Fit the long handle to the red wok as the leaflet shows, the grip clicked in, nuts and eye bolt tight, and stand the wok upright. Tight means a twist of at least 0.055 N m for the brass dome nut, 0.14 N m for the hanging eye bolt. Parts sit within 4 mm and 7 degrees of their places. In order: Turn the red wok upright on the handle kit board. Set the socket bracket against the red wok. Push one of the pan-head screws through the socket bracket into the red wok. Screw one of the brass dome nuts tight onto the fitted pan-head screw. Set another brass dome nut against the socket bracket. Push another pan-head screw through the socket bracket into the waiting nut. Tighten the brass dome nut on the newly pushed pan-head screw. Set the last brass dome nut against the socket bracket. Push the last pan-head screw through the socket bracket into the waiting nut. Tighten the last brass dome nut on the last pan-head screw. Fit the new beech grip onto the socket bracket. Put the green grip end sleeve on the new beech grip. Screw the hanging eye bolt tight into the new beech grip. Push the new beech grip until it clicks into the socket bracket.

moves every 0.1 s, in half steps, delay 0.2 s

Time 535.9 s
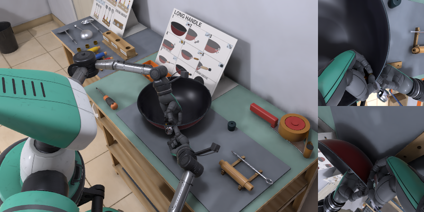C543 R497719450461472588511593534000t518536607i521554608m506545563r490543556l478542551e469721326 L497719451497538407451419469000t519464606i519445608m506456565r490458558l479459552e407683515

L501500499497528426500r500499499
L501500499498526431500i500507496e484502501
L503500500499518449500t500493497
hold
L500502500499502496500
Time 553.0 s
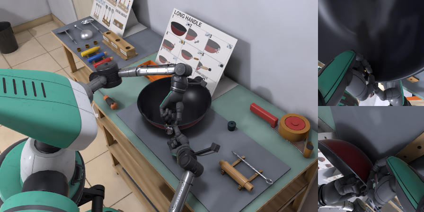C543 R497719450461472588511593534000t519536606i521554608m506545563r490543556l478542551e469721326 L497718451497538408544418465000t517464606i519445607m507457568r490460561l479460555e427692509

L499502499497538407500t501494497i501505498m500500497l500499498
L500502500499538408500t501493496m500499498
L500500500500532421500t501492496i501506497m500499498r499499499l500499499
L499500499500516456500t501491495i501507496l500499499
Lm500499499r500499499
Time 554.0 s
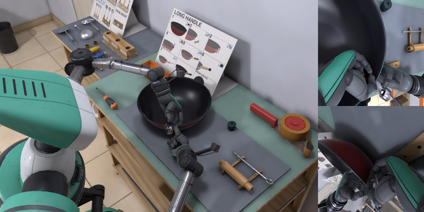C543 R497719450461472588511593534000t519536606i521554608m506545563r490543556l478542551e469721326 L497719451497538408447421469000t518464606i519445607m507455563r490458556l478458551e404680515

Lt500501500i500499500
Lt500502500i500498500
Lt500503500i500497500
hold
L501498501t500501500
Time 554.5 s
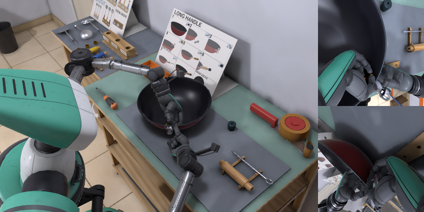C543 R497718450461472588511593534000t520536606i521554609m506545563r490543556l478542551e469721326 L497719451497538407448421469002t518466606i519444607m507455563r490458556l478458551e404680515

Lt500499500i499499500
L500498500501494513500i499498500m500501503r500501502l500501501
L497498500501480548500m500501507r500503503l500500503e544530494
L499498499502468578500i500498501m500501507r500501506l501502505
L499496499503464591500
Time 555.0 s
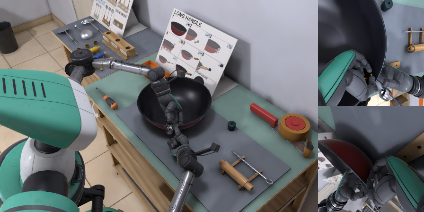C543 R497718450461472588511593534000t520536606i521555609m506545563r490543556l478542551e469721326 L497719451497538408451419468003t518467606i518442607m507455563r490458556l478458551e405681515

L499498499503462593500
L499498499503462593500r500500501e587526470
Ri499492495 L499498499502470578500m500500502r500500502l500500502
L499496499502484542500
L499498499501496516500m500500502r500500502
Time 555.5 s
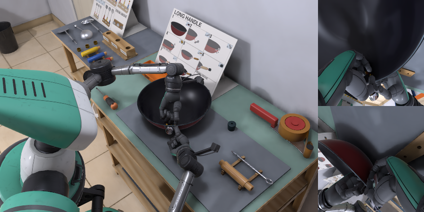C543 R497718450461472588511593534000t520536606i521555609m506545563r490543556l478542551e469721326 L497718451498538407533413464004t518467606i518440608m507456570r490459562l479460556e426692510

Rt501509495i501493496 L499498499500500503500l500500501
Lr500500501l500501501
hold
Lt500499500i500502500m499500502r500500501l500500501
Lt499495500i500505500
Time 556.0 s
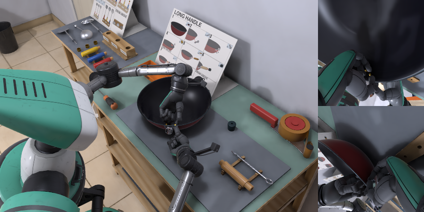C543 R497718450461472588511593534000t520536606i519555609m506545563r490543556l478542551e470722326 L497718451497538408552422466004t518466606i518440608m507456573r490460565l478460558e431693508

Li500505500
Lt500497500i501505500
Lt501503500i501506500
L499500499t500501499i500502499
Lt500496497i500504496m500500498r500500499l501500499
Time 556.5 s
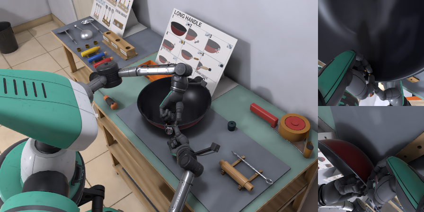C543 R497718450461472588511593534000t520536606i519555609m506545563r490543556l478542551e470722326 L497718451497538408552422466000t518464607i519445609m506457574r490460566l478461559e431693508

Lt501491495i501506495m500500497r500500497l501500497
Lt501491495i502507495
Lt501491496i502508496m500500497r500500497
Rt500508496i502492496 L500498500500500497500t501495498i501505498m500500497r500500497l501500498
L500500500498512469500t501496498i500504498m500500497l501500498
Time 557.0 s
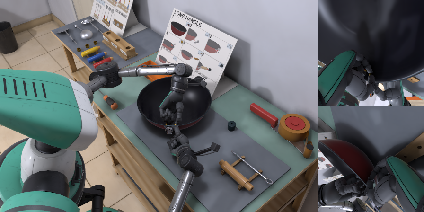C543 R497718450461472588511593534000t520536606i519555609m506545563r490543556l478542551e470722326 L497718451497538408552422466000t518464606i519445608m506456572r490460563l479461557e431693508

L500502500498528433500m500500497r500500497l500500498
L499502501498536414500m501500497l500500498
L499502501499536408500t500495498i500505497m501500497r500499497l500500498
L500502500499536408500t500493497i500506496m500500497l500499498
L500502500498536411500t500492497i501507496m500500497
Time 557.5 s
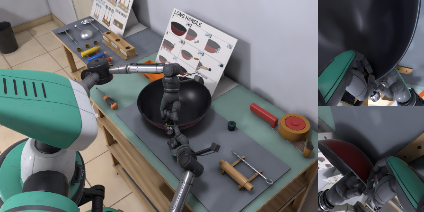C543 R497719450461472588511593534000t519536607i520555609m506545563r490543556l478542551e470722326 L497719451497538407502407462000t518465606i519445608m506456567r490460559l479460554e421690512

L500500500500524439500t501491496i502508496m500499498r499499498l500499499
L500500500501510475500t501490495i502509495l500499499
Lt500492496i501508496m500499499r500499499
Lt500493496i500507496r500498499l500499499
L499500499499498501500t500494497i500506497r500499500
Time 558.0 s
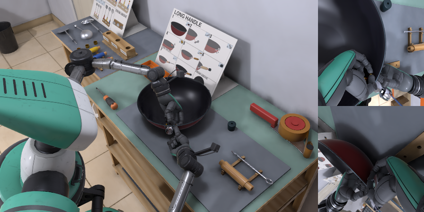C543 R497719450461472588511593534000t519536607i520555609m506545563r490543556l478542551e469722326 L497719451497539408447421469000t518464606i520445608m507455563r490458556l478459552e404681515

Lt501497499i501502499
Lt501500500i501500500r500501500l500501501
Lt501501500i501499500m500500501
Lt500502500i500498500
Lt500503500i500497500
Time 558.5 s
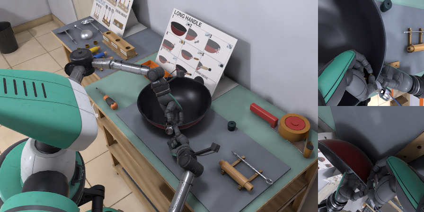C543 R497718450461472588511593534000t519536607i520555609m506545563r490543556l478542551e470722326 L497719451497538408448421469000t518465606i519445608m507455563r490458556l478459551e404680515

Lt500503500i500496500
Lt500501500
L500498500500500503500t500499500i500497501
L499498499501488530500
L497498500501474565500e558540492
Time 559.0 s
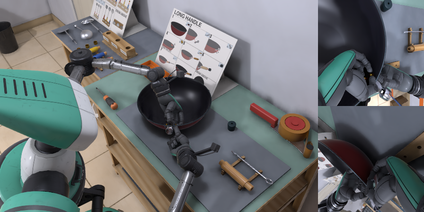C543 R497718450461472588511593534000t519536607i520555609m506545563r490543556l478542551e470722326 L497719451497538408448420469005t518468606i520441607m507455564r490458556l478459552e404681515

L499498499502464586500
L500496497503462593500
L499498499503464593500i499499500m500501502r500501502l501500502
L499498499503466591500t499500500m500501505r500502503l500500503
L499498499504476562500m500501507r500501506l501501503
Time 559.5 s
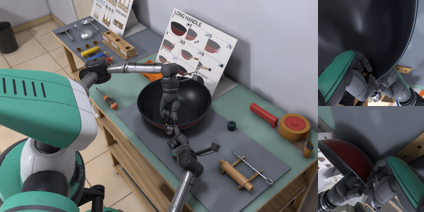C543 R497718450461472588511593534000t519536607i520555609m506545563r490543556l478542551e469721326 L497718451498537407516409463004t518467606i520440608m507455564r490458556l478459552e419690512

L500498497501490527500m500500506r500501504
L499498499500498506500m500500505l501502503
Lr500500502
Lr500500502
Lt500497500i500504499m500500502r500500504l500500503
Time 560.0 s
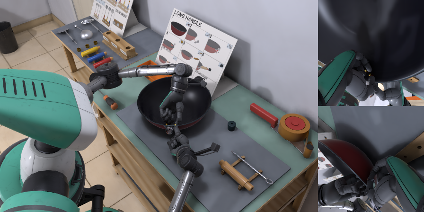C543 R497718450461472588511593534000t519536607i520555609m506545563r490543556l478542551e469721326 L497718451497538408552422466004t517467606i519439608m507456573r490460563l479461557e431694507

Lt500495500i500506500
Lt500496500
L499500499t500502500i500505500
L499500499i500501499
Lt501491494i502510493m500500498r500499498l501499499
Lt503480487i505518486m500500497r500500497l501500497
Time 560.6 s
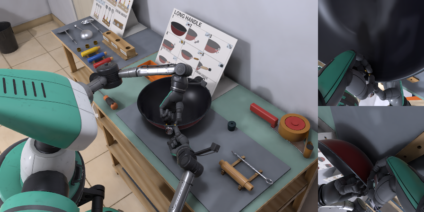C543 R497718450461472588511593534000t519536607i520555609m506545563r490543556l478542551e469721326 L497718451497538408552421466000t517464607i519444609m507456575r490460566l478461560e431694507

Lt503480487i504518486m500500497r500500497l501500497
Lt502484491i503515490m500500497r500500497l501500497
Lt501489494i502512493m500500497r500500497l501500497
Lm500500497r500500497
Lm500500497r500500497l500500498
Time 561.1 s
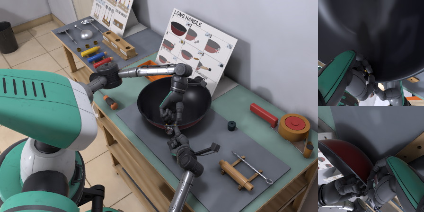C543 R497718450461472588511593534000t519536607i520555609m506545563r490543556l478542551e469721326 L497718451497538408552421466000t518464606i519445608m507456571r490460562l479461556e431694507

hold
Lm500500497r500499497l500499498
L499498499500502494500
L499500499498512469500t504489494m500500497l500499498
L499500499499524443500
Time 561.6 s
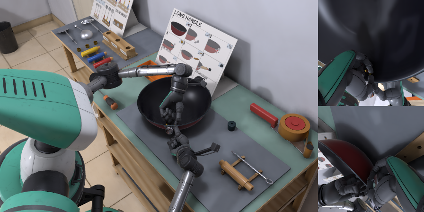C543 R497718450461472588511593534000t519536607i520555609m506545563r490543556l478542551e469721326 L497718451497538408552421466000t516464606i521446608m507456566r491460558l479460553e431694507

L497500500499528432500m500499498r499499499l500499499
L500500500499526438500t504486492i501513491
L500500500498516463500t504483489i501516488r499499499
L499500499499504487500t504481487i503518486r500498499l500499500
Lt504478485i505520484
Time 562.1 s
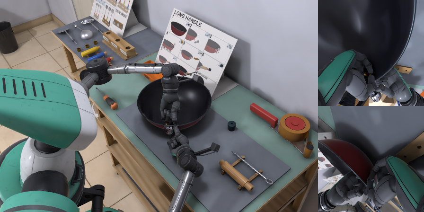C543 R496718450461472588511593534000t519536607i520555609m506545563r490543556l478542551e469721326 L497719451497538408502408462000t517465606i519446608m507455563r490459557l479459551e420691512

Lt504481487i504518486
L499500499500502494500t504477484i505521483
L499500499499512470500t505475482i506523481
L500500500499524443500t505475481
L500500500499528432500t505477483i505521483
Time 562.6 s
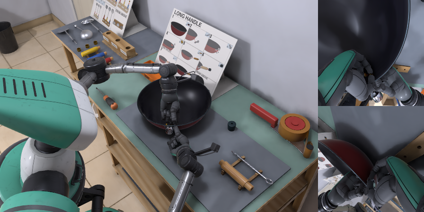C543 R497718450461472588511593534000t519536607i520554609m506545563r490543556l478542551e469721326 L497719451497538407490408463000t517464606i519446608m507455563r490457556l478458551e415689513

L499502499499526438500t506475481i506522481
L499500499500514462500
hold
hold
Lt505475482i505521482
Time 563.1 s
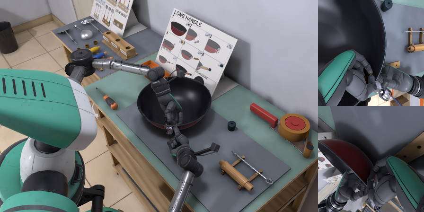C543 R497718450461472588511593534000t519536607i520554609m506545563r490543556l478542551e469721326 L497719451497538408448421468000t517464606i519446608m507455563r490457556l478458551e404681515

Lt502487493i502512493
Lt500501500i500501500
Li499499500
L499500499t500502500i499498500
Lt500502500i499497500
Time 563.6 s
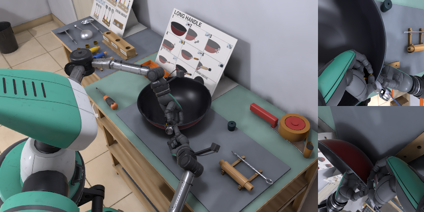C543 R497718450461472588511593534000t519536607i520555609m506545563r490543556l478542551e469721326 L497719451498538408448421468000t517465607i520446608m507455563r490457556l478458551e404680515

Lt500504500i499496500
L500500500i499496501
Lt500501500i499496501
L500498500499492523500
L499498499501476559500e554540493
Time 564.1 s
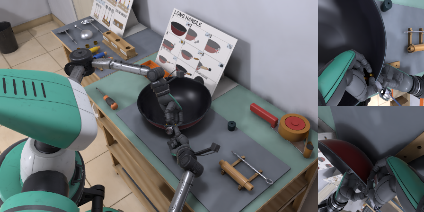C543 R497718450461472588511593534000t519536607i520555609m506545563r490543556l478542551e469721326 L497719451498538408448421468006t517469607i518442608m507455563r490457556l478458551e404680515

L499498499502466584500
L499496499501464592500i500499500
L499498499503464593500t501499500m500501503r500502502l500501502
L500496497503464593500m500501505r500502504l501502502
L499496496502472569500m500501507l500501502
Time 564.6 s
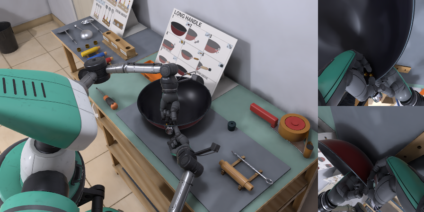C543 R497718450461472588511593534000t519536607i520555609m506545563r490543556l478542551e469721326 L497719451498537407512408463006t517469607i518439608m507455563r490457556l478458551e418690512

L499498499502488534500t500499500m500500506l501502503
Lm499500505r500499504l500501505
Li500501500
Lm500500503r500501505l500500504
Lt500495500i500505500m500500502
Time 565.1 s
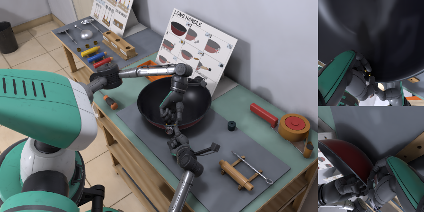C543 R497718450461472588511593534000t519536607i520555609m506545563r490543556l478542551e469721326 L497718451497538407552422466005t518467607i518439608m506457572r490458562l478461557e431694507

hold
L499498499i501505500r500500501
Lt500502499i501506499
Lt500503499
Lt501496497i501505497m500500499
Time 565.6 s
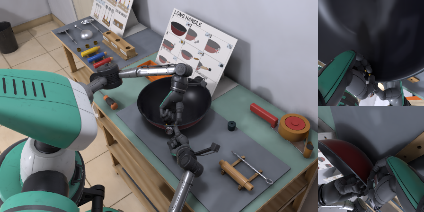C543 R497718450461472588511593534000t519536607i520555609m506545563r490543556l478542551e469721326 L497718451497538407552422466000t518464607i519444608m506457574r490460566l478461559e431694507

Lt502484491i503513491m500500497r500500497l501500498
Lt503476484i505520483
Lt503477484i505521482m500500497r500500497l501500497
Lt503479487i505520485m500500497r500500497l501500497
Lt502483491i504516489m500500497
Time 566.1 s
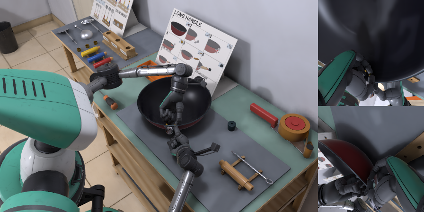C543 R497718450461472588511593534000t519536607i520555609m506545563r490543556l478542551e469721326 L497718451497538407552422466000t518464606i519446608m506457572r490460563l479461558e431694507

Lt501488493i503513491m500500497r500500497l500500498
Li503513491m500500497r500500497l500500498
Lm500500497l500500498
L499500499499506482500m500500497r500499497l500499498
L499500499499518455500
L497500500499526438500m500499498l500499498
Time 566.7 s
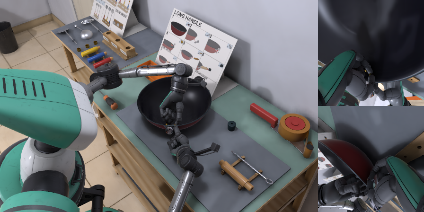C543 R497718450461472588511593534000t519536607i520555609m506545563r490543556l478542551e469721326 L497718451497538407552422466000t518464606i519446608m506457566r491460559l479461554e431694507

L500500500499528432500t501486492i503514490m500499498r499499499l500499499
L500500500500520448500t501483490i504516488
L499500499501510475500t501481488i504519486m500499499r499499499l500499499
Lt501482489i504518487r500499499
Lt501484491i503516489l500499499
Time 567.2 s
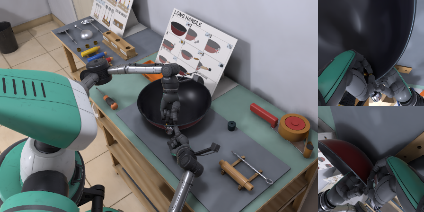C543 R497718450461472588511593534000t519536607i520555609m506545563r490543556l478542551e469721326 L497719451497538408502408462000t518464606i519446608m506456563r490458557l478459551e419691512

Lt501483490i503517488r500499499
L499500499498506483500t502480487i504520485r500499500
L500500500497518456500t502477484i504521482
L500500500499526438500t503475482i505523480
L500500500499528432500t503474481i506524479
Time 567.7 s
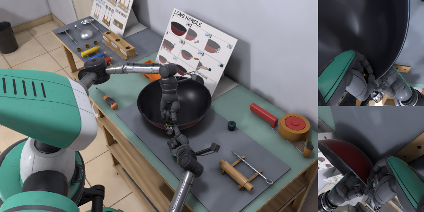C543 R497719450461472588511593534000t519536607i520554609m506545563r490543556l478542551e469721326 L497719451497538408494408462000t518464606i519446608m506455562r490457555l478458550e416690513

L500500500497520448500
L499500499498510474500t503474480
hold
Lt502477484i505521483
L499500499500500500500t502479486i505519485
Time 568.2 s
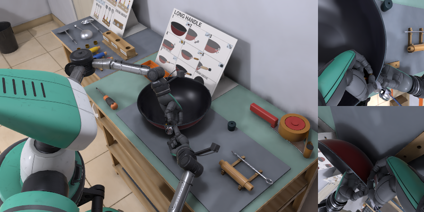C543 R496718450461472588511593534000t519536607i520555609m506545563r490543556l478542551e469721326 L497719451497538407448421469000t518464607i519446608m506455562r490457556l478458550e404681515

Lt500489494i502510494
Lt500501500i500501500
Li500499500
Lt500502500i499498500
Lt500502500i499497500
Lt500503499i499496500
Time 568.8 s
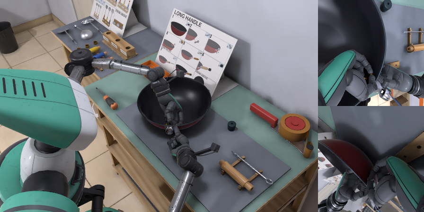C543 R497718450461472588511593534000t519536607i520555609m506545563r490543556l478542551e469721326 L497719451497538408447421469000t518466607i519446608m506455562r490457556l478458550e404680515

L500500500t500504500i499495501
Lt500502500i499495501
L499500499501490524500t500500501i499496500
L499498499501476559500t500499500i499497500e554540493
L499496499502466584500
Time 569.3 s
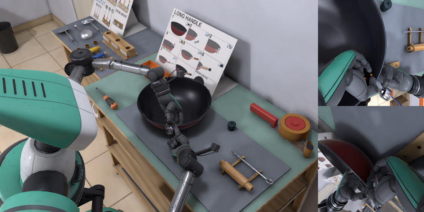C543 R497718450461472588511593534000t519536607i520555609m506545563r490543556l478542551e469721326 L497719451497538407449420469007t518470607i518440608m506455562r490457556l478458550e404681515

L500496497504462592500i500499501
L499498499503462593500t500499500m500501503r500501502l500501501
L499498499503464593500
L499498499502474569500i500499500
L500498497502488534500m500500501r500500501l501500501
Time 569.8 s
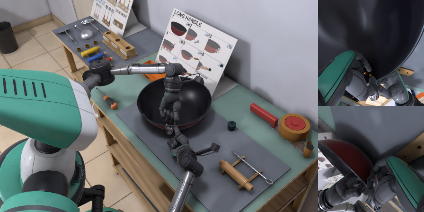C543 R497718450461472588511593534000t519536607i520555609m506545563r490543556l478542551e469721326 L497718451498538407529412464006t518468607i518439608m506455564r490458557l478458551e422692511

L499498499r500500501l501500501
hold
Lt499498499i500502499m500501508r500502508l501502507
Lt500490495i501510495m500501506r500502505l501502505
Lt502481489i504517490m500500502r500500502l500501502
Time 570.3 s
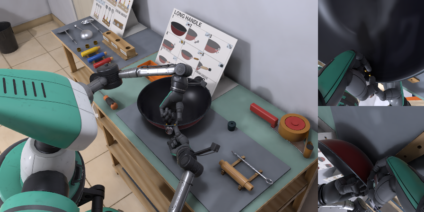C543 R497718450461472588511593534000t519536607i520555609m506545563r490543556l478542551e469721326 L497718451497538408552422466006t518468607i518438608m506456566r490458559l478459552e431694507

Lt503476484i505521485m500500497r500500497l500500498
Lt503478486i504517489
Lt503478485i504518488m500500497r500500497l501499498
Lt503477483i504519486m500500497r500500497l501499498
Lm500500497l500499498
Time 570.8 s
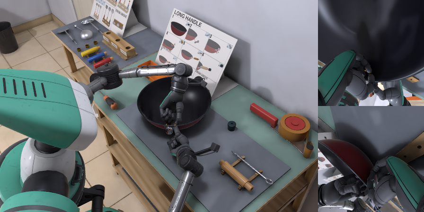C543 R496719450461472588511593534000t519536607i520555609m506545563r490543556l478542551e469722326 L497718451497538408552422466000t518463606i519444606m507457568r490460561l479460555e431694507

Li504519485m500500497r500499497l500500498
hold
Lm500499498l500499498
L499502499499508482500
L499502499499518455500m500499499r499499499
L497504500499526438500
